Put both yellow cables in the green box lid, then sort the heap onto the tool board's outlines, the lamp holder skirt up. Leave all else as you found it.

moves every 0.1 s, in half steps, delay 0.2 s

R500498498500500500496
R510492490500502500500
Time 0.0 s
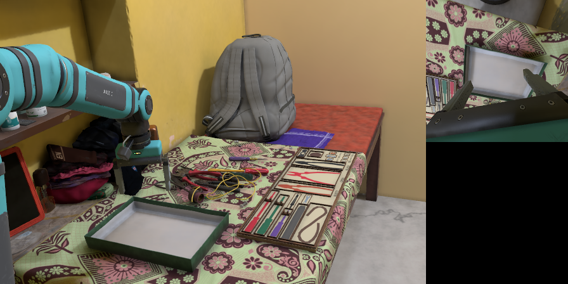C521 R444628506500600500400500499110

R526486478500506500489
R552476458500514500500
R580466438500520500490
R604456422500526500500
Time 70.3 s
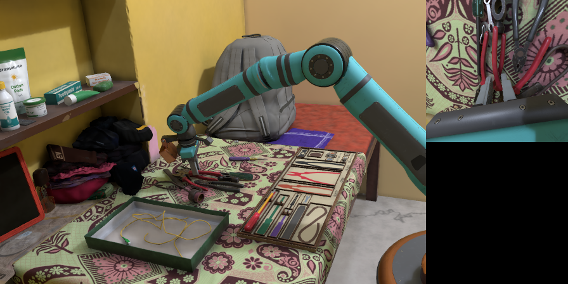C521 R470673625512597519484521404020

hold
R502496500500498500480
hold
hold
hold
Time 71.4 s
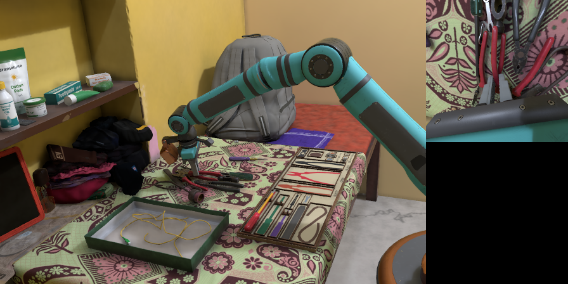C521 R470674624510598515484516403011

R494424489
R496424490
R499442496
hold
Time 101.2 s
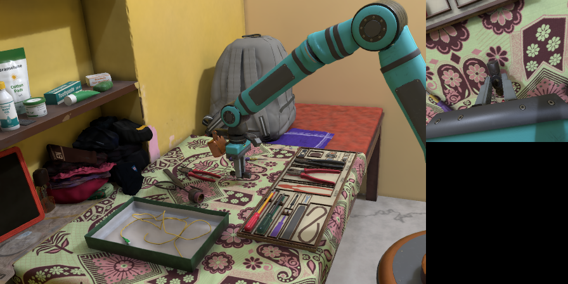C521 R510670609501600500452501413022

R502480499
hold
hold
R502496499
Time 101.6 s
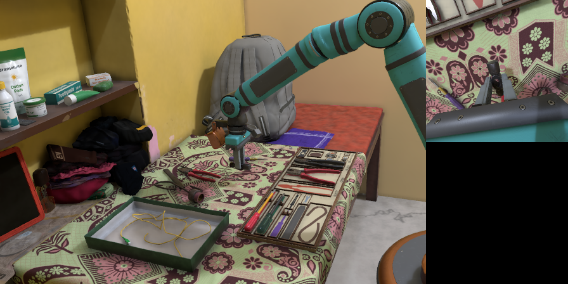C521 R510663610501600500452500413022

hold
R505484502500502500500
R509464504500504500500
R529456518500518500500
R560462542501540502500
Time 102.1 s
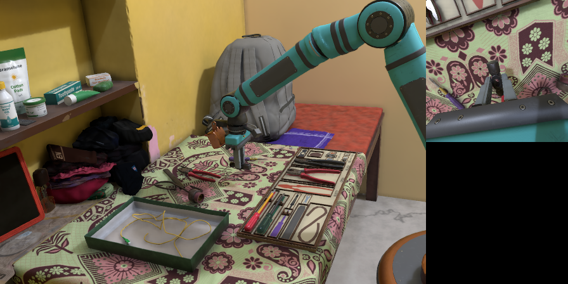C521 R511662610501600500451500413022

R593478566500560500500
R615488581500574500500
R625494589500582500500
R631496592500584500500
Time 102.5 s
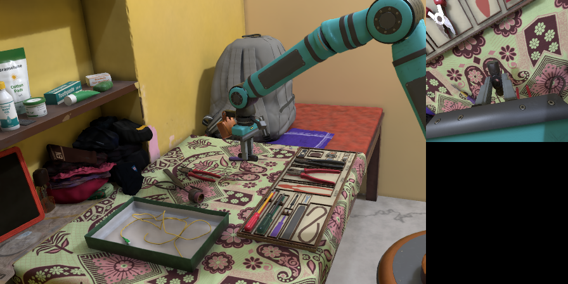C521 R521658617500600500433500426022

R633496593501586498500
R633496593503586499500
R632496593503586499500
R631496594502586499500
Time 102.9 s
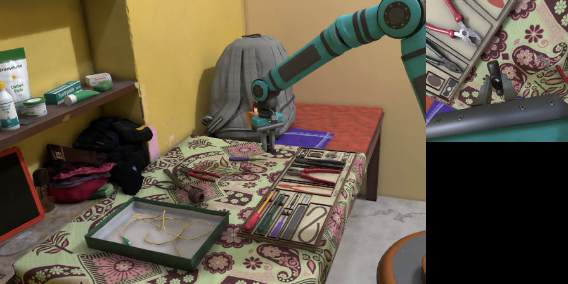C521 R544657634500600499404500471022

R630498593500584500500
R628502592500584500500
R612518580502572500500
R585540561502556498500
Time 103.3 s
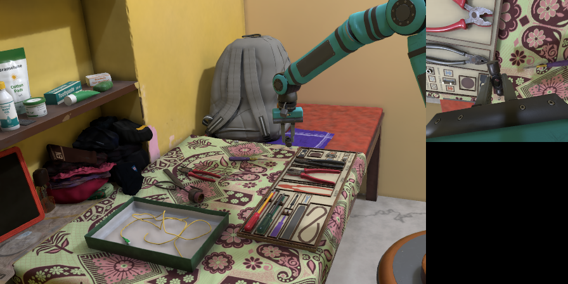C521 R562658647500600500401500513022

R554558538501534497500
R527566519
R512556508
R504540500500502500500
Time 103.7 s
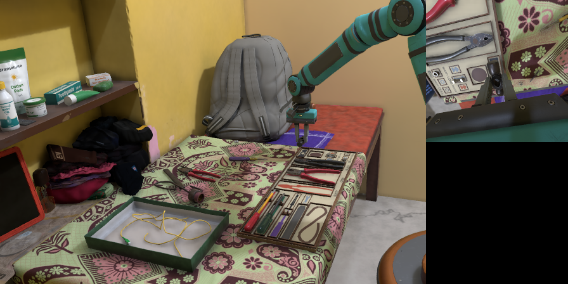C521 R576666657500600500410500543022

R502528499
R501522497
R502516499
hold
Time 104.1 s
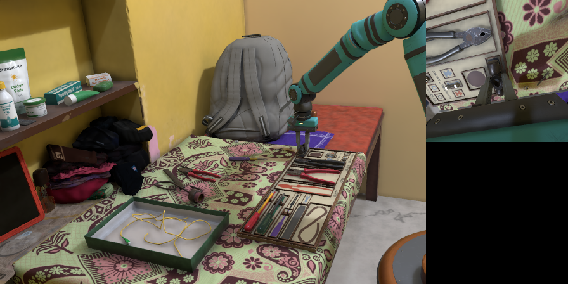C521 R576673658500600500410500544022

hold
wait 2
R502496499501500502510
R502496499501500502507
hold
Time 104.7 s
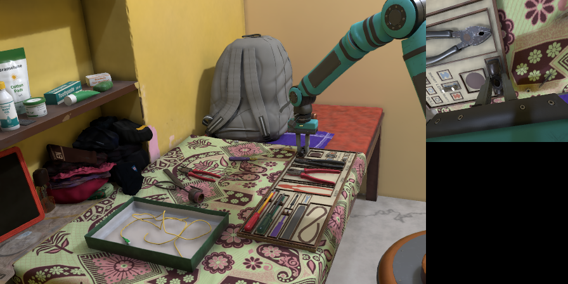C521 R577674658500600500410500544022

hold
hold
hold
R499488498
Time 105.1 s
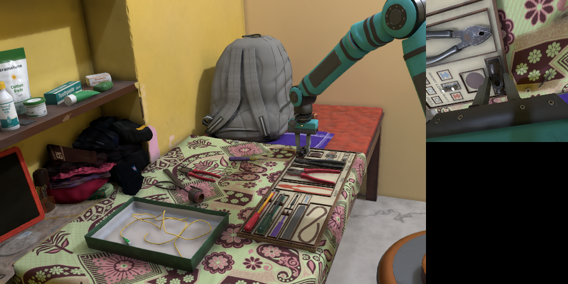C521 R577674658500600500410500544029

R499470498
R498442505
R495414518500502500500
R483410546
R467430583500504500500
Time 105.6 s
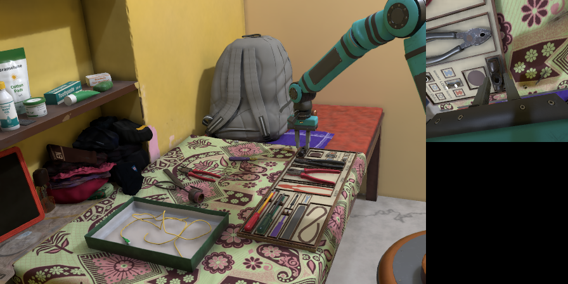C521 R576667659500600500410500544029

R458472604500504500500
R459518601500504500500
R470546574500504500500
R484554542
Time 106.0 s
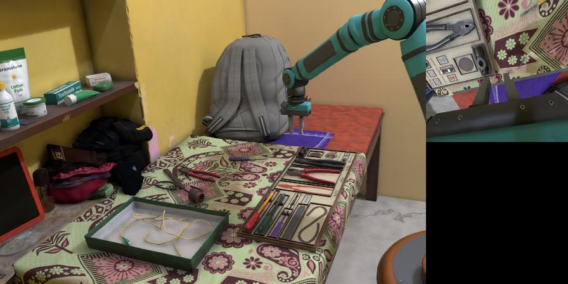C521 R571659671500600500411500546029

R494542519
R500522504
hold
hold
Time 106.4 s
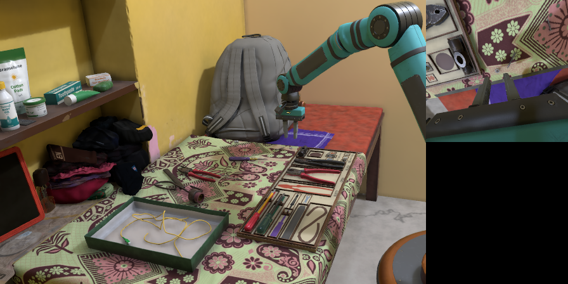C521 R568667678500600500412500547029

R502498499
hold
R502500499500500500497
R500510500500502500500
R500524500500504500497
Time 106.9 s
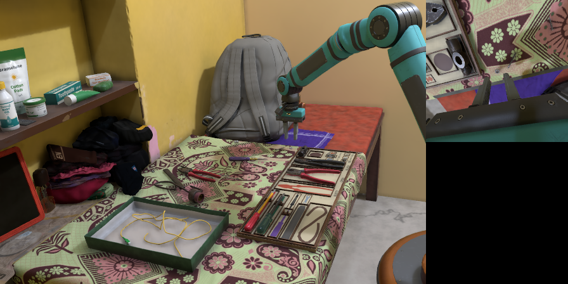C521 R568668678500600500412500547029

R500538500500506500500
R500546500500506500500
R501544497
R501536497
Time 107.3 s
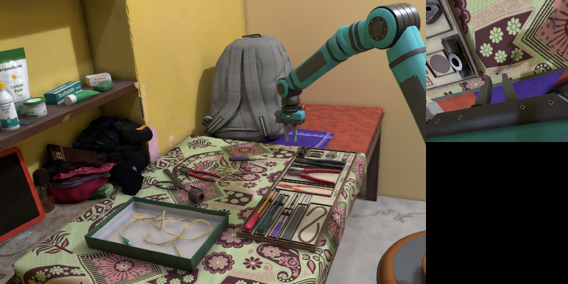C521 R568671679500600500413500549023

R501522497
R502510499500500500497
hold
hold
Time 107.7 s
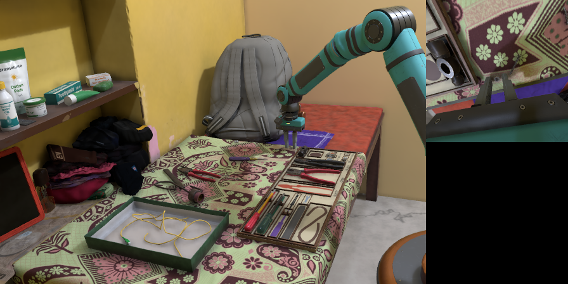C521 R568678678500600500413500550023

R502496499501500502497
hold
R502496499500500500497
R502496499500500500500
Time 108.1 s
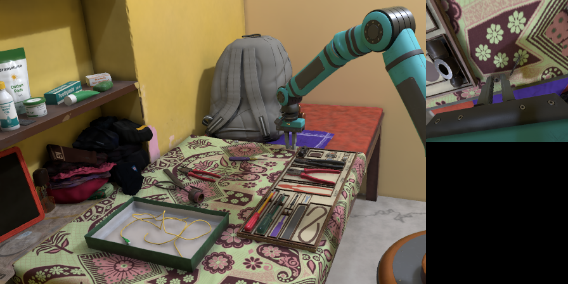C521 R568679678500600500413500550017

R500496500500500500497
hold
R502496499500500500497
R502498499
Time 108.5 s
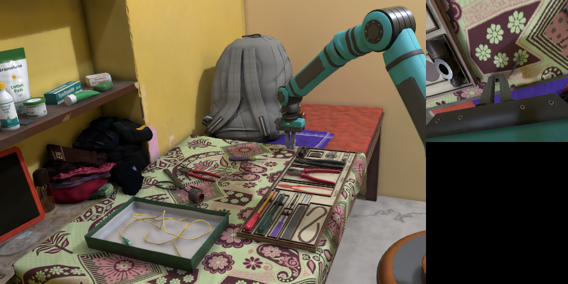C521 R568679678500600500413500550012

R502490499
R502474499
R502454499
R502436499
R502432499
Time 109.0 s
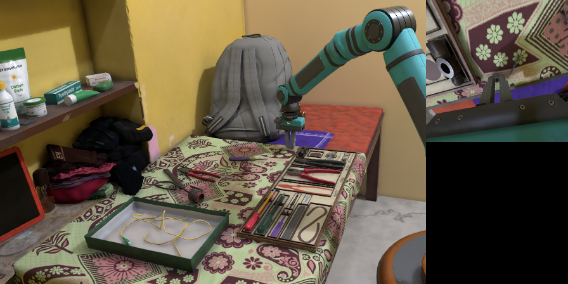C521 R568677678500600500413500550011

R502438499
R502454499
hold
hold
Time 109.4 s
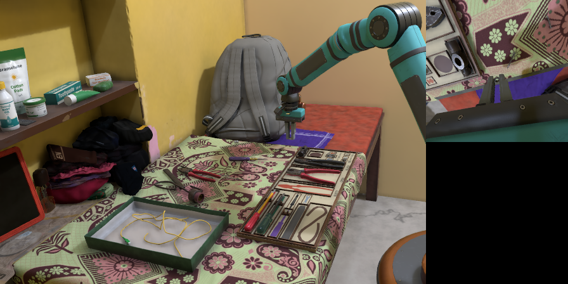C521 R568667678500600500413500550011

hold
hold
R502476499
R508458493
R532450472
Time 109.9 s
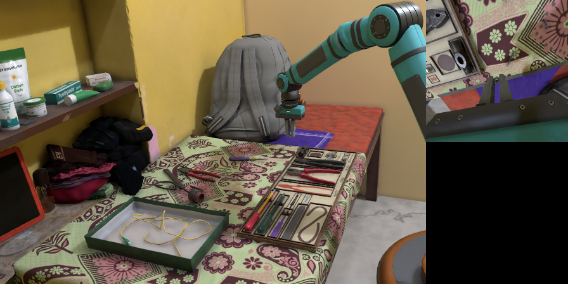C521 R568665678500600500413500550011

R562458448500498500500
R594474423500496500500
R613484407500494500500
R622494399
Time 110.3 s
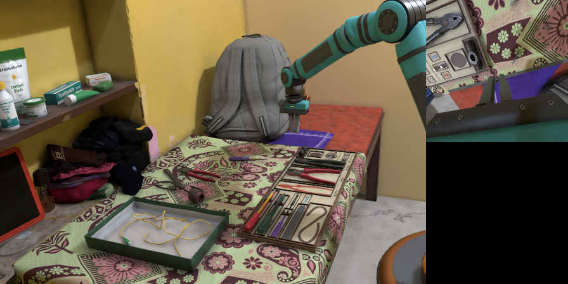C521 R575658672500600500413500549011

R624496394500494500500
R625498395
R623500395498494501500
R612512405
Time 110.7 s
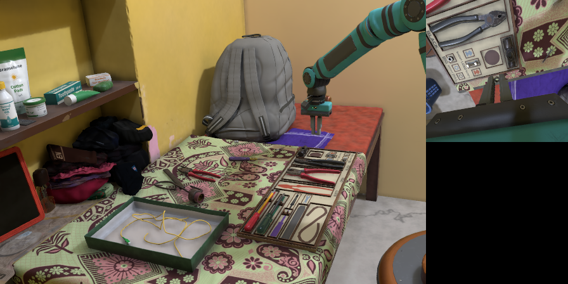C521 R595658655500600500412500547011

R597530418500496500500
R569550442
R543562465
R521562483
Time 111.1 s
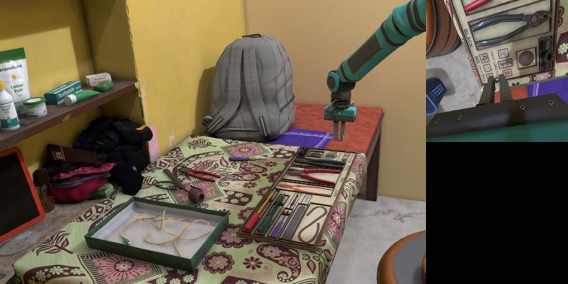C521 R610660642499600500411499545011

R508556494
R504540498
R502530499
R502522499
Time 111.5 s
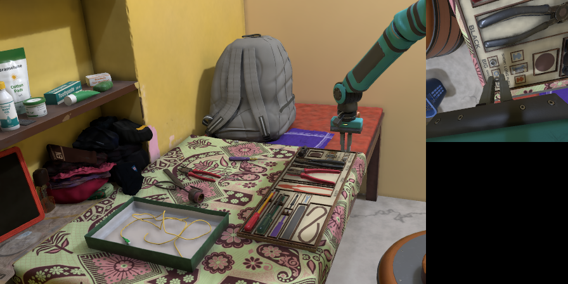C521 R614671640499600500410499545011

R501518497
R502512499
hold
hold
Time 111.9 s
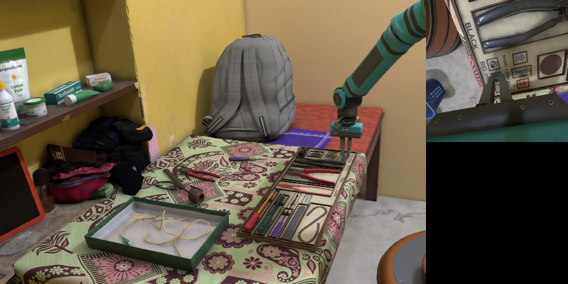C521 R614675639500600500411500545011

hold
R502496499500500500507
hold
hold
hold
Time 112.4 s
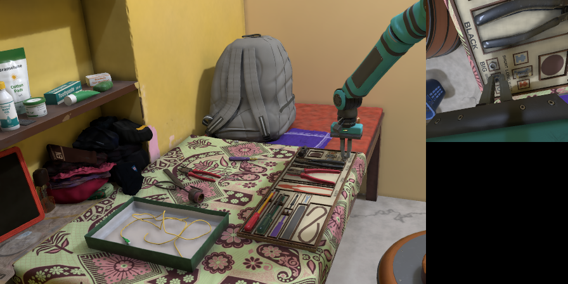C521 R614675639500600500411500545018

R501494497
R501476497
R497450499500498500500
R480418501500494500500
R456398502500488500500
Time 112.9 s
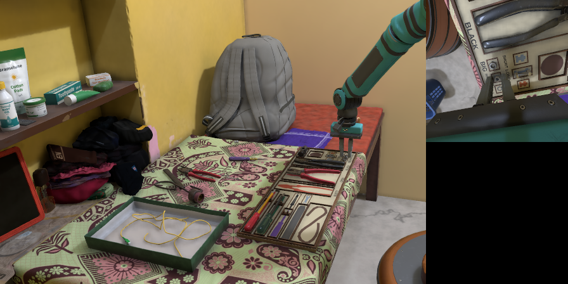C521 R614674639500600500410500545018

R413412504500480500500
R373442506498470501500
R345474508498462501500
R332490508498460501503
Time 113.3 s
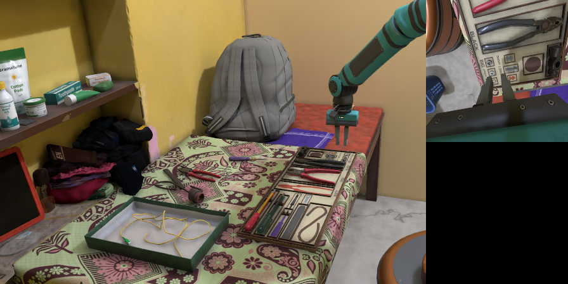C521 R605659640500600500407500538018

R328494508501458502500
R327496509500460502500
R327498509500458502500
R328498508500458502500
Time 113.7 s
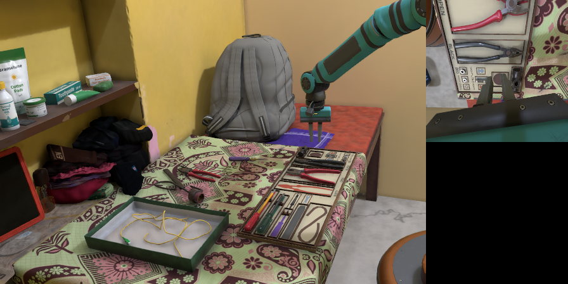C521 R578657642500600500401501516018

R328500507500458502500
R328498508500460502500
R327498508500460502500
R326498510500460502500
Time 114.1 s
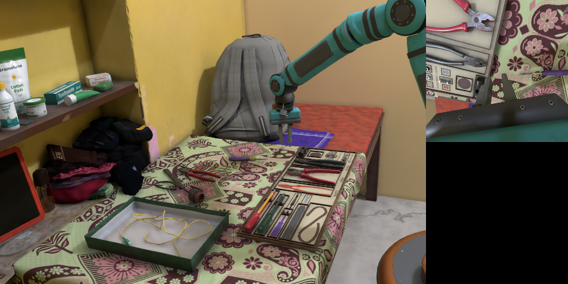C521 R553657643501600500400501495021

R326498508500458502500
R328500509500458502503
R329498509499458502500
R327498509499460502500
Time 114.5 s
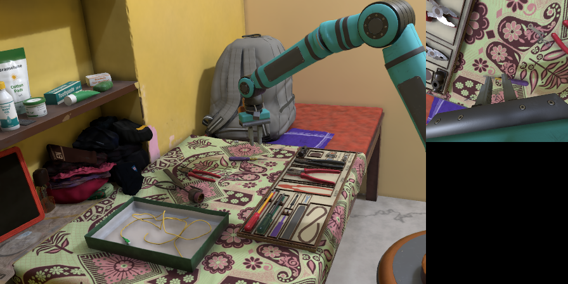C521 R521657645501600500405501470021

R327498509499460502500
R328498509501460503500
R328498508501458503500
R333502509501460503500
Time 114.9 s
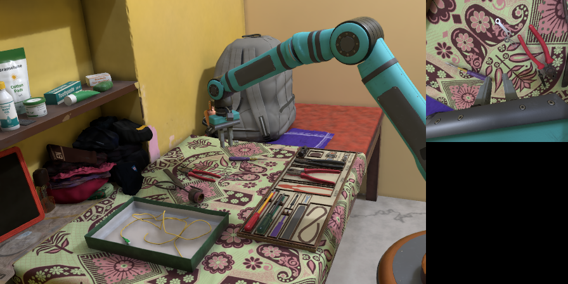C521 R493657646501600499414500448024

R348520508500464500500
R376542506500470500500
R418556503500480500500
R458556503500488503500
